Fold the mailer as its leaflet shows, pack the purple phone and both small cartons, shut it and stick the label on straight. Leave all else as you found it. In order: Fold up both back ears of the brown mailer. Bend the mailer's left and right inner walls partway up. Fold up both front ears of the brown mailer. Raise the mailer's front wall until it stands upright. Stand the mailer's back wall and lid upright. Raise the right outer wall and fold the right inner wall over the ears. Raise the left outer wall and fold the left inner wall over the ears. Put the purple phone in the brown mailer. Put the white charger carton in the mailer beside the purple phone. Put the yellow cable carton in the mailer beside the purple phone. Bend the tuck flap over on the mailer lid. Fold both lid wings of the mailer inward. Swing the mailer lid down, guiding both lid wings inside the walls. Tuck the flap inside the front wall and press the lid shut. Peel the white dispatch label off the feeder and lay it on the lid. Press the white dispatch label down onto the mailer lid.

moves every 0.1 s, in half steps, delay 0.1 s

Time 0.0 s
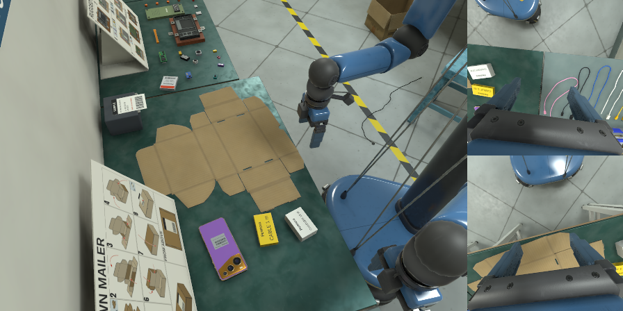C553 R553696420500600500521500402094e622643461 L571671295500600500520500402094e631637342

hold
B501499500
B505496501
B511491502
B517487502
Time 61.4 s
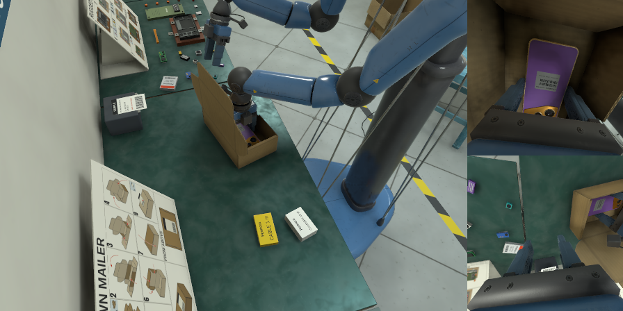C553 R475684493477591466554483417050e566644498 L500716437500600500586500551077e571637406

hold
L502500499500498500510
hold
hold
hold
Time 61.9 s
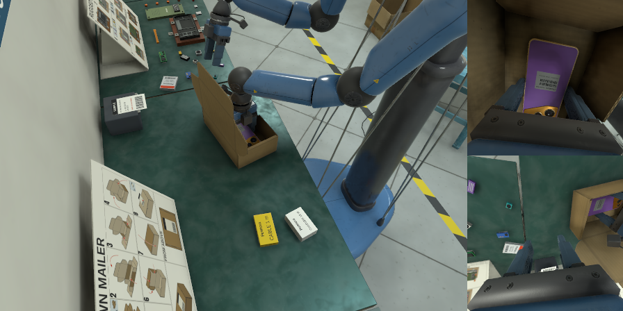C553 R475684493477591466554483417050e566644498 L501716437500600500585500552077e572637406

hold
hold
L500484500
L501454502
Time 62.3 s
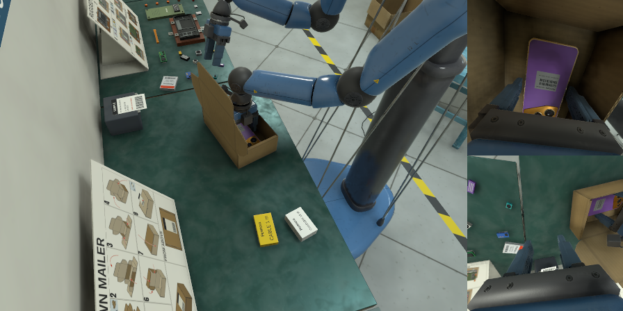C553 R475684493477591466554483417050e566644498 L501716437500600500585500552087e572637406

L503422501
L504398500
L519402483
L542434448
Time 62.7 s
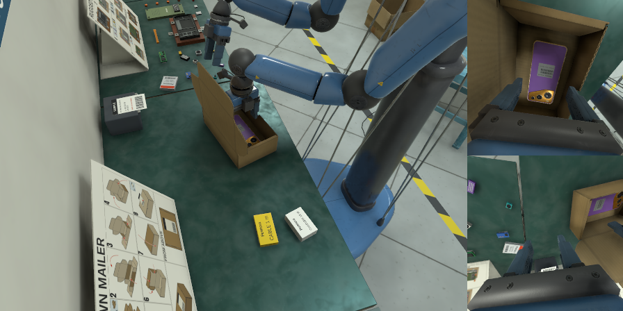C553 R475684493477591466554483417050e566644498 L502698437499600500585501552087e575638405

L561468417
L571488404499502498500
L574498401
L574502403
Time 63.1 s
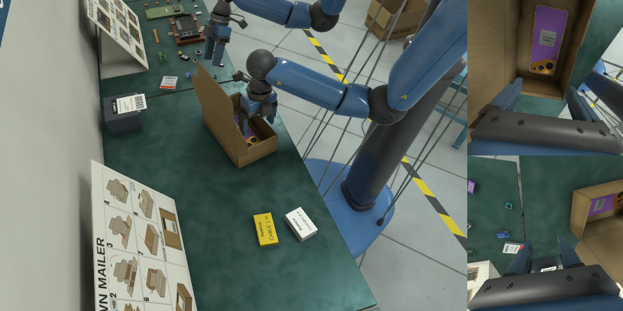C553 R475684493477591466554482417050e566644498 L513691423499600500586501552087e589643397

L572502402
L567506397
L559512392
L546518389
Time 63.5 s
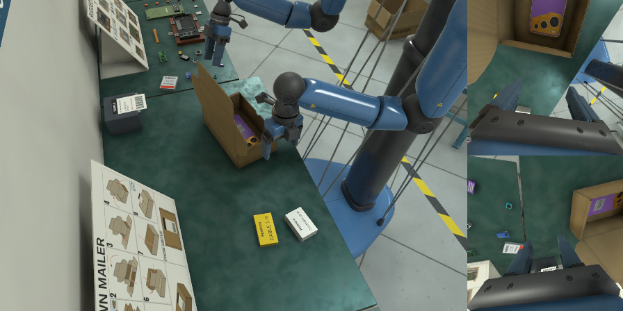C553 R475684493477591466554483417050e566644498 L531692398500600500586500551087e608645391

L534524386500502500500
L524530384
L518536384
L518540384497502499500
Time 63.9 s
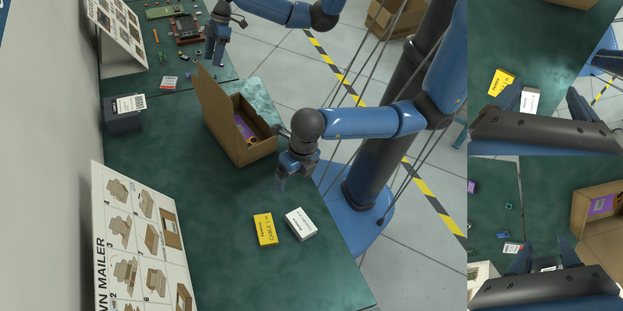C553 R475684493477591466554483417050e566644498 L537696377499600501586500551087e615644394

L519542397
L519544421
L517538451
L510520478
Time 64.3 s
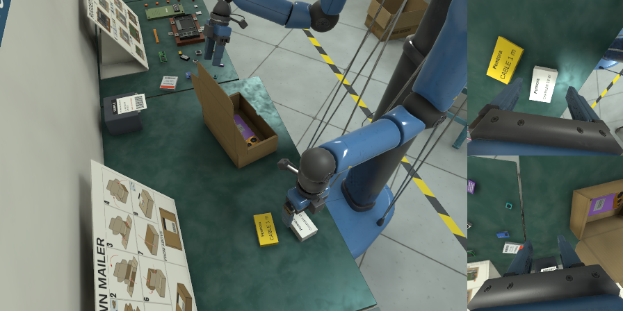C553 R475684493477591466554483417050e566644498 L542705356500600501587500550087e611644395

hold
hold
L498516496500500500477
L499530494
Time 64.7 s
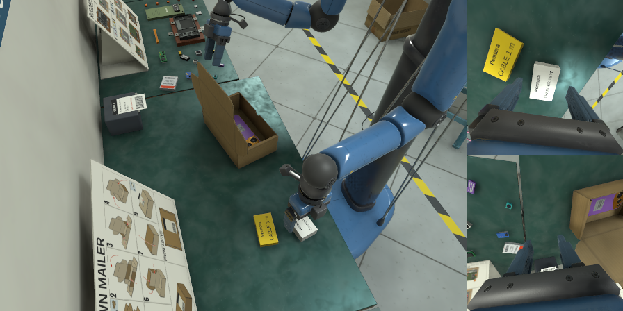C553 R475684493477591466554483417050e566644498 L543708353500600500587500550087e611644395

L500534496
L501532497
L500518500
L500504500
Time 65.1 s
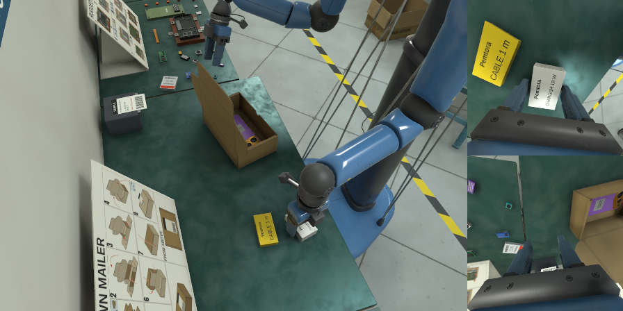C553 R475684493477591466554483417050e566644498 L543715352500600501587500550064e609644394

L500500500
hold
hold
hold
L500500500500500500486
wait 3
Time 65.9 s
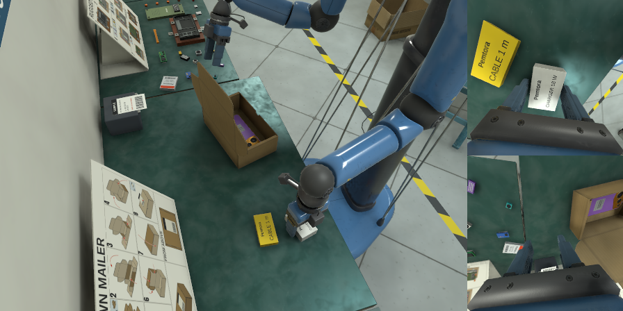C553 R475684493477591466554483417050e566644498 L543715352500600500587500550064e609644394

hold
hold
L501482502
L501454502
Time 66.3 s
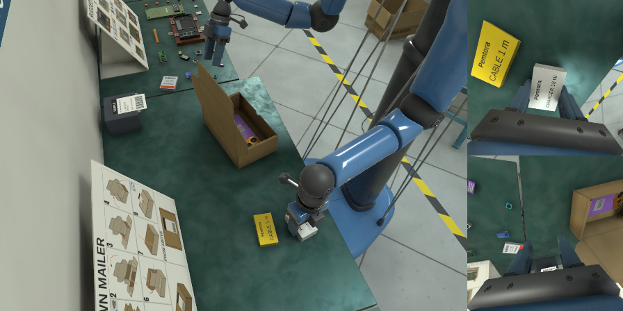C553 R475684493477591466554483417050e566644498 L543715352500600500587500550051e609644394

L498434514
L494424540
L490430566
L488450589
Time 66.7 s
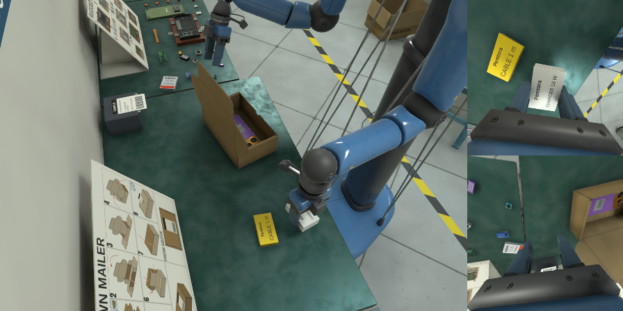C553 R475684493477591466554483417050e566644498 L542702356500600500587500550051e612644395

L484466600500498500500
L481472603
L476476603502498499500
L469478602
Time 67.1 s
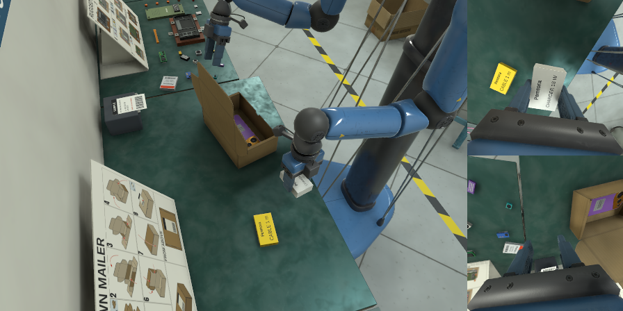C553 R475684493477591466553483417050e566644498 L538693377500600499586501551051e616644394

L462484601
L453490600
L447496596
L442498594
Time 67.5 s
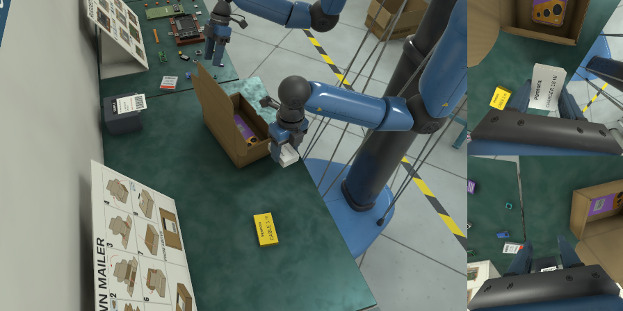C553 R475684493477591466554483417050e566644498 L530690398500600500586500551051e608645391

L439500593
L439500593
L438502592
L438502592501498502500
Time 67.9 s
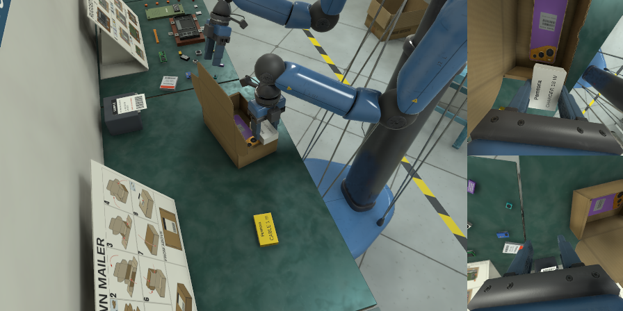C553 R475684493477591466553483417050e566644498 L517689418500600500586500551051e592644395

L438500592
L438500592
L444506580
L450516560
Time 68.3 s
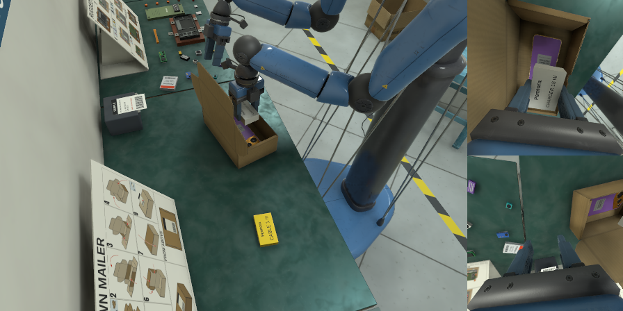C553 R475684493477591466553483417050e566644498 L505690435500600499586500552051e576639405

L466518535
L484508514
hold
hold
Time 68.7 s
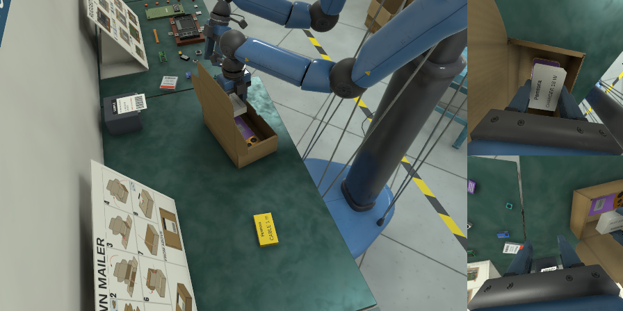C553 R475684493477591466553483417050e566644498 L495693447500600500585500552051e567634411

hold
L500520500
L500542500
L500558500
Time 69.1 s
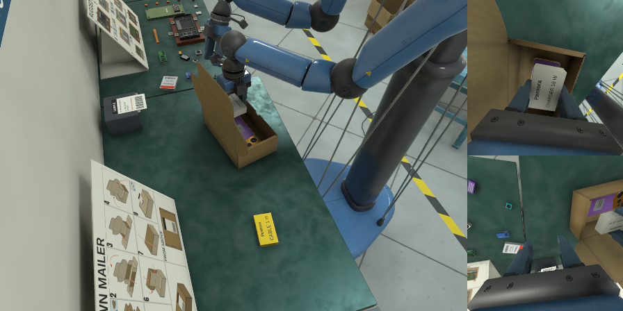C553 R475684493477591466554483417050e566644498 L496694447500600500586500552051e567634411

L499564498
L499554498
L500538500
L500526500
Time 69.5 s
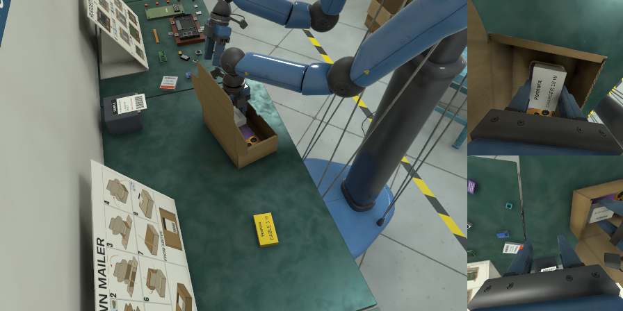C553 R475684493477591466553483417050e566644498 L495706446500600500586500552051e566633411

L500520500
L500510500
hold
hold
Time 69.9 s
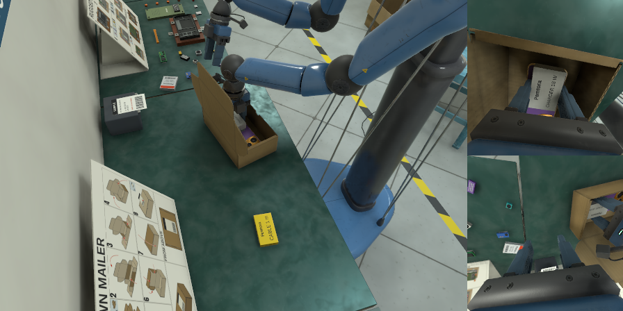C553 R475684493477591466554483417050e566644498 L495712446500600500586500552051e565633412

L500498500500500500513
hold
hold
hold
hold
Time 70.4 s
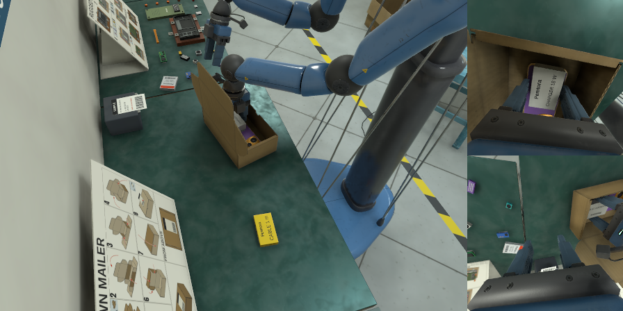C553 R475684493477591466554483417050e566644498 L495712446500600500586500552064e565633412

hold
L503484501
L503454501
L507424497
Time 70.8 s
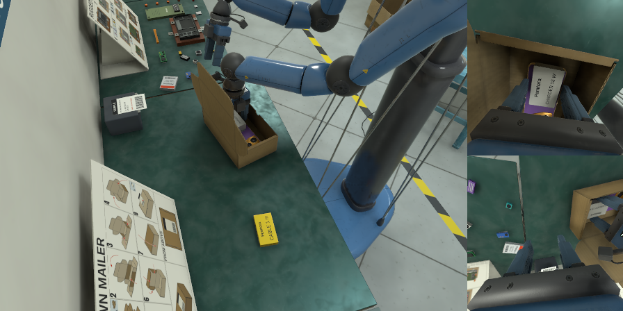C553 R475684493477591466553483417050e566644498 L495709447500600500586500552064e565633412

L512404488
L530418464499502498500
L552456430499506498500
L565488407499508498500
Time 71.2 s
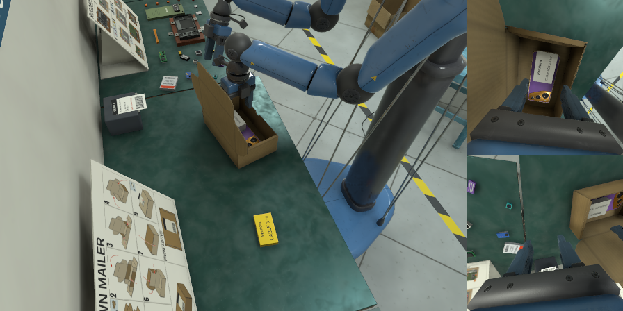C553 R475684493477591466554483417050e566644498 L499693443499600500586500551064e571636408

L571500400500508500500
L572502402500508500500
L572502402499508498500
L569502401499508498500
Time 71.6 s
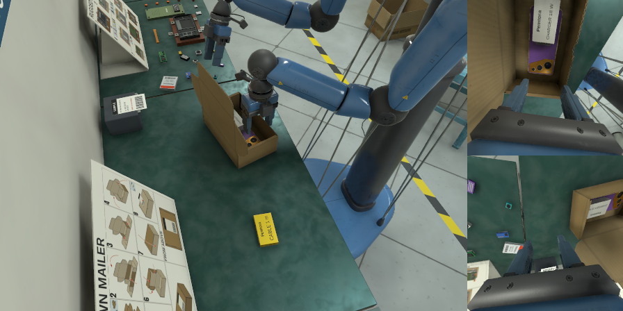C553 R475684493477591466554483417050e566644498 L516691420499600501589500545064e589643397

L567502401499508498500
L557506397497510499500
L537512389497512499500
L511520385500514500500
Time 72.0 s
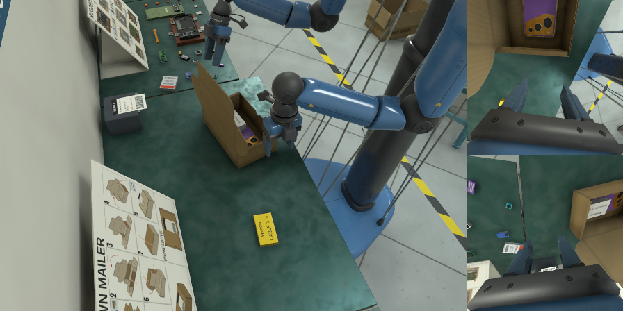C553 R475684493477591466554483417050e566644498 L529692399500600500592500539064e607645391

L484528388500514500500
L464534391497516499500
L453534392497518499500
L454536394497516499500
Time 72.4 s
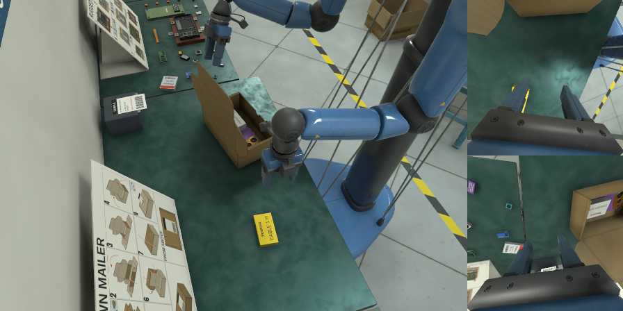C553 R475684493477591466554483417050e566644498 L526698375500600501596500528064e605645392

L457540395498516501500
L469542407498514501500
L485544428
L496536453
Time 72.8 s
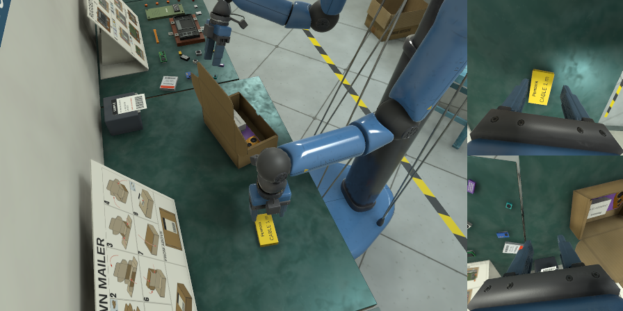C553 R475684493477591466553483417050e566644498 L519705356500600501598499518064e592643386

L502518479
hold
hold
hold
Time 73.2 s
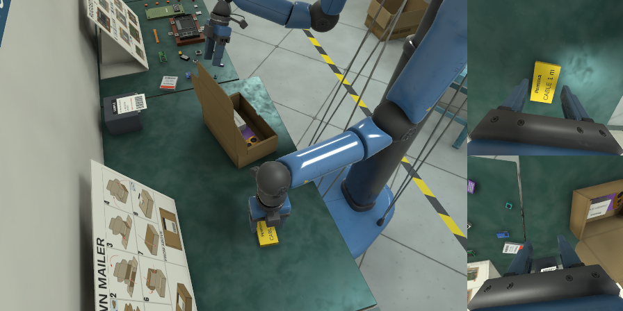C553 R475684493477591466554483417050e566644498 L518710350500600500598500518064e590643384

L498512496
L499526494
L500528496
L501526497
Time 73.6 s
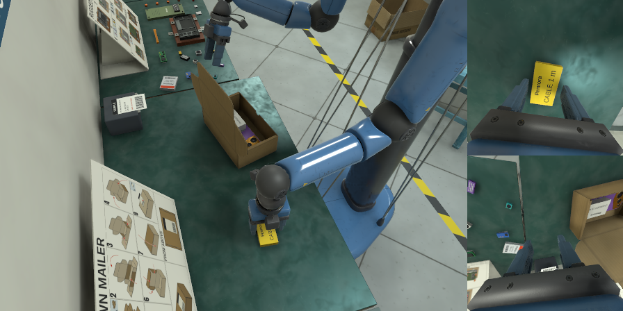C553 R475684493477591466554483417050e566644498 L518713349500600500598500518064e589643384

L500516500
hold
hold
hold
L500498500500500500483
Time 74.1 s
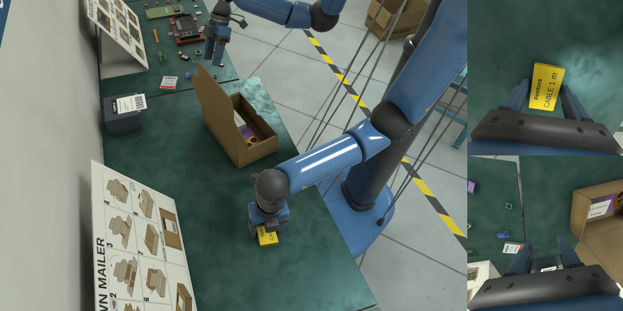C553 R475684493477591466554483417050e566644498 L518716349500600500598500518064e588643383

hold
hold
hold
L502496499
L500468500
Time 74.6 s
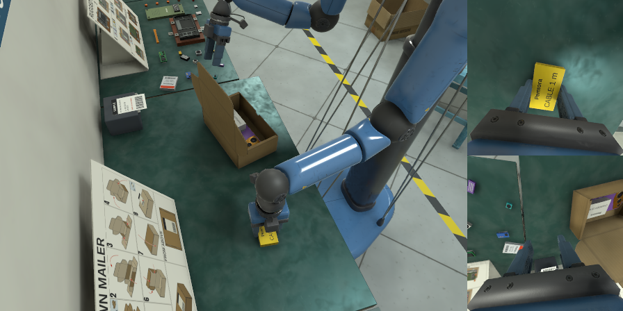C553 R475684493477591466554483417050e566644498 L518716349500600500598500518049e588643383

L502440505500498500500
L513426529500492500500
L528426557500488500500
L539444581500484500500
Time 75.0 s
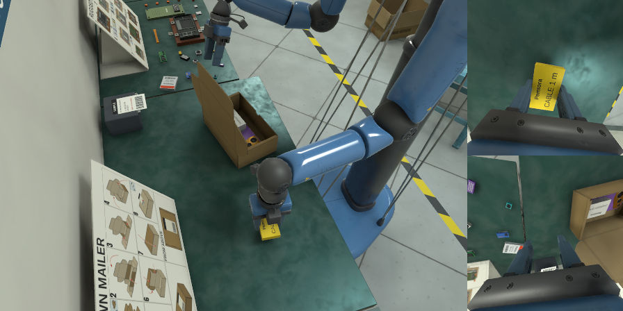C553 R475684493477591466554483417050e566644498 L519706351500600500598500520049e592643385

L543462595502480499500
L545472600502478499500
L542474602500478500500
L530478605500478500500
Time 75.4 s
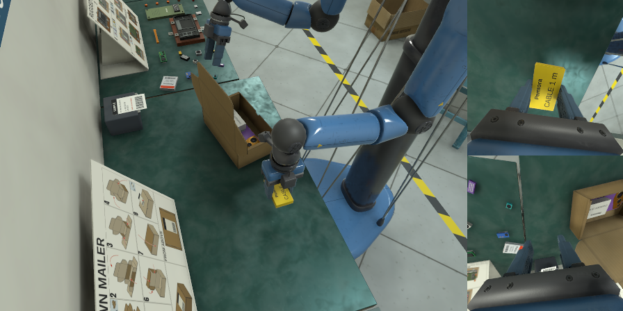C553 R475684493477591466553483417050e566644498 L528695371500600500594500534049e604645391

L515480610502478499500
L492486609502484499500
L469492606502490499500
L450496602502494499500
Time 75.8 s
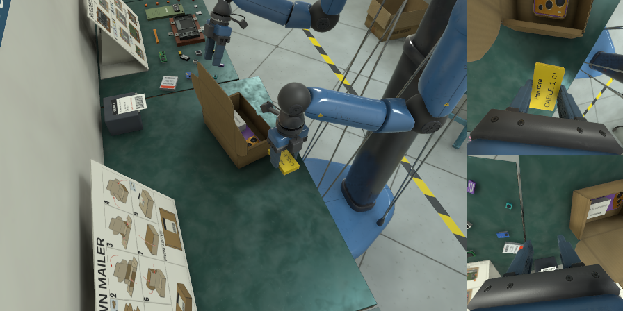C553 R475684493477591466554483417050e566644498 L530691394500600499588501547049e609645391

L439500598502496499500
L434502596502496499500
L436502591503496501500
L444510574
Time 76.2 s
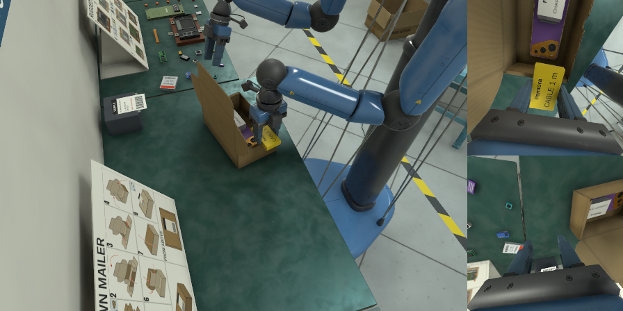C553 R475684493477591466553483417050e566644498 L520691412500600499587500550049e594644395

L454520554
L473514528
hold
L500500500
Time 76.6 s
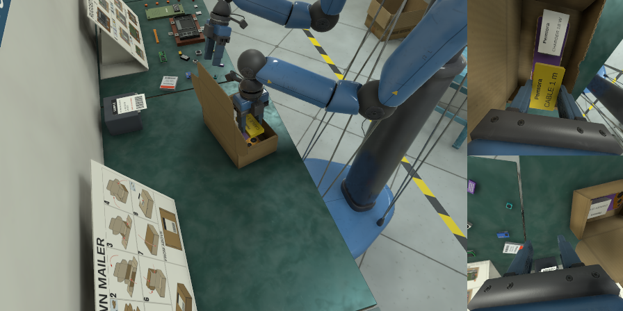C553 R475684493477591466553483417050e566644498 L508694427500600500586500551049e583641400

hold
L502504499
L500520500
L498538501
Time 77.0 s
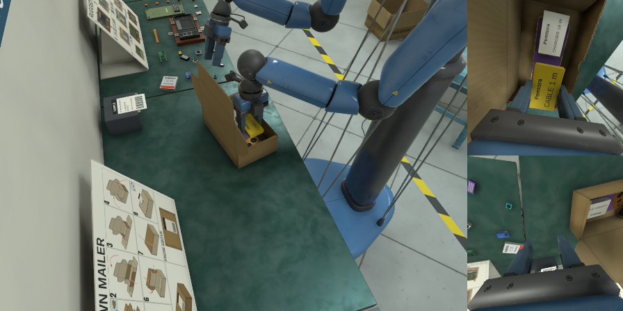C553 R475684493477591466554483417050e566644498 L508694426500600500586500551049e583641400

L500556500
L500564500
L500554500
L498538501
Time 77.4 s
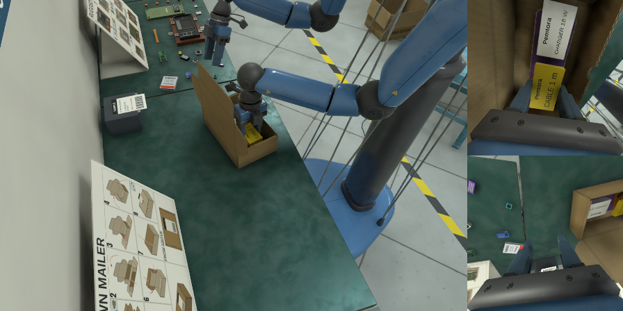C553 R475684493477591466553483417050e566644498 L508704427500600500586500551049e583641400

L500526500
L500518500
L500510500
hold
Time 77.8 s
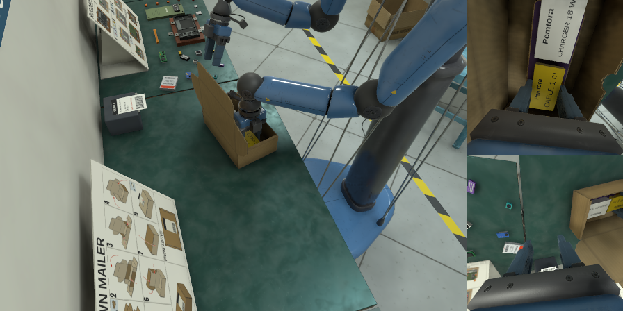C553 R475684493477591466554483417050e566644498 L507713427500600500586500551049e582641400

hold
L500500500500498500516
hold
hold
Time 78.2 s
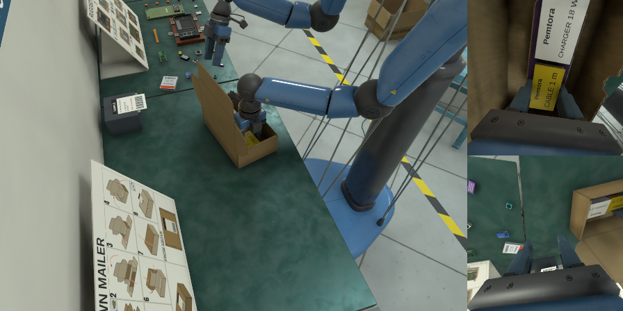C553 R475684493477591466554483417050e566644498 L507713427500600500585500552049e582641400

hold
hold
hold
L503480501
L503448501
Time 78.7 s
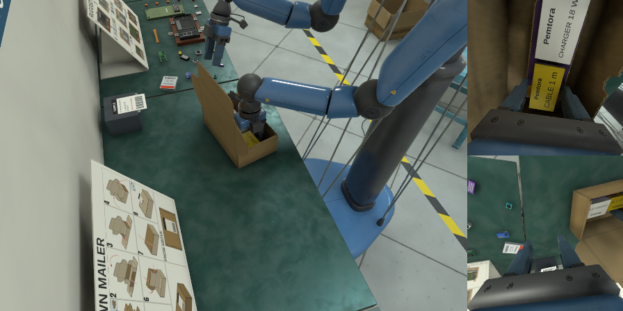C553 R475684493477591466554483417050e566644498 L507713427500600500585500552065e582641400

L504420498
L510402493
L525412473499518503500
L546444442499548507500
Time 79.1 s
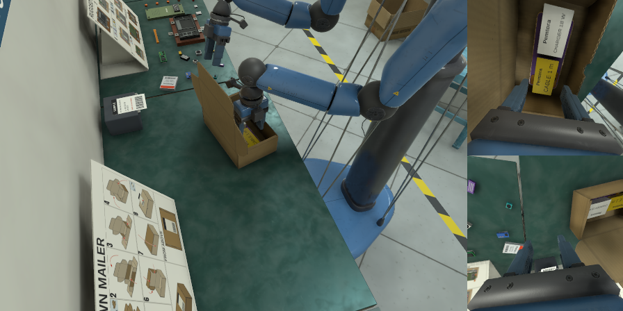C553 R475684493477591466554483417050e566644498 L508700426500600500585500552065e584642399

L563472421498566510500
L567482415498570510500
L566484413496568511500
L563484412496568511500
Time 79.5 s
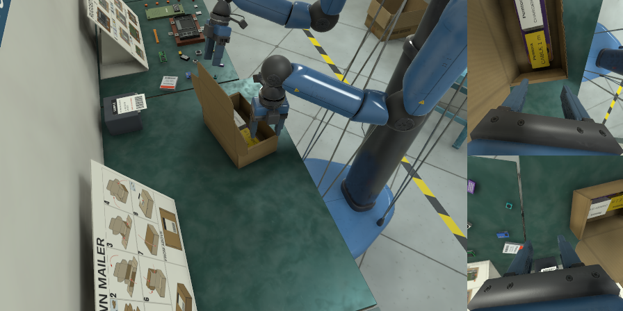C553 R475684493477591466554483417050e566644498 L520688412493600501599507512065e601645393

L551484409498568510500
L530480401498566510500
L505478395498560510500
L478476394497552508500
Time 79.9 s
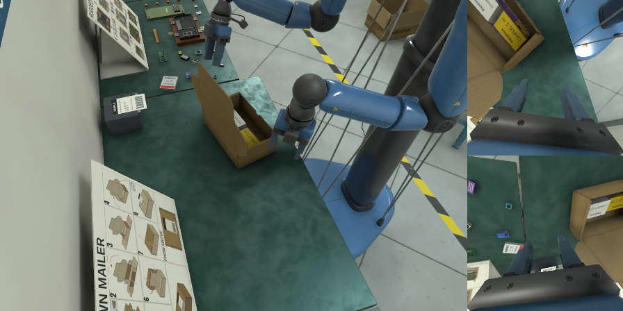C553 R475684493477591466554483417050e566644498 L531684392486599506591515462065e617644392

L461476395497546508500
L455476395499542507500
L457478405498538505500
L465482424498530505500
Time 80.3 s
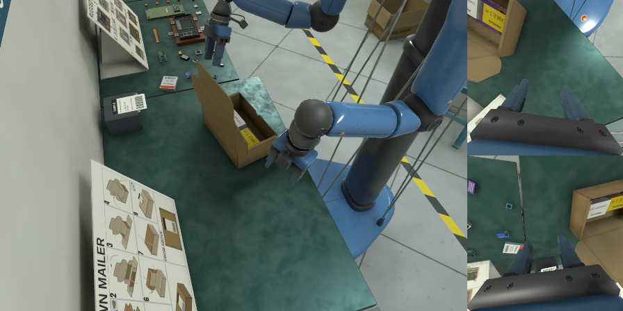C553 R475684493477591466554483417050e566644498 L525679369482598511571520432065e606645392

L478488451497520503500
L492494477
hold
L501498502
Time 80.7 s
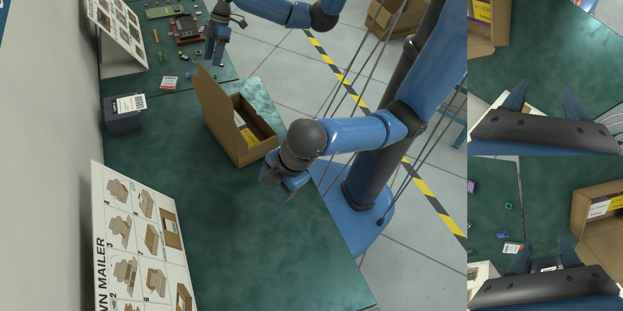C553 R475684493477591466554483417050e566644498 L520676357482597513558521421065e597644387

L499498503500500500500
L500500500 B499499501
B498493504
B497484509
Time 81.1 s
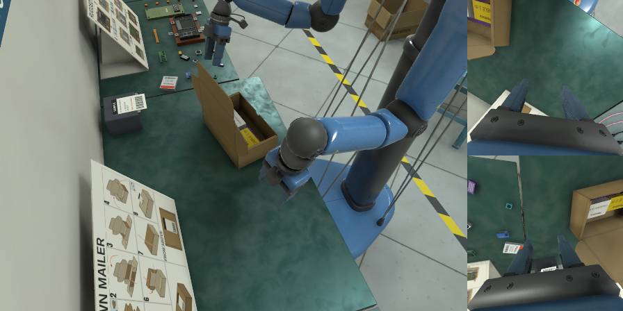C553 R475684493477591466554483417050e566644498 L520676358482598513558521421065e597644387

B495475514
B494468518
B493461521
B492456524
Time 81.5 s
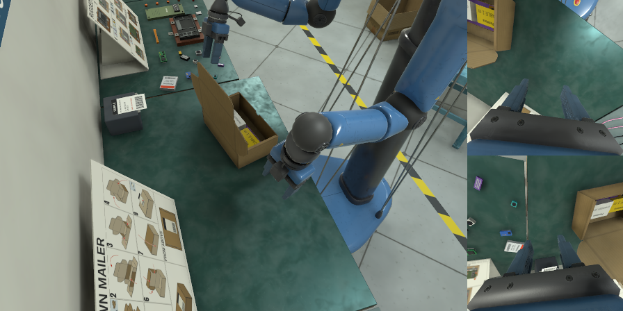C553 R473684497478591465557483419050e564644507 L524676363481597512561521424065e599644397

B491453527
B491452528
B491451528
B491452527
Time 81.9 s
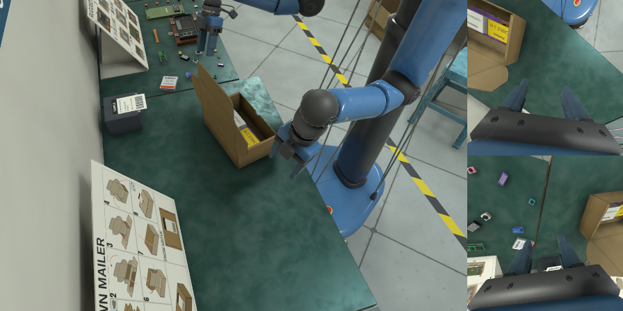C553 R468684507481591463563483424050e557644523 L529676378480598510567521429065e602644417

B492454526
B492457525
B493462522
B494468518
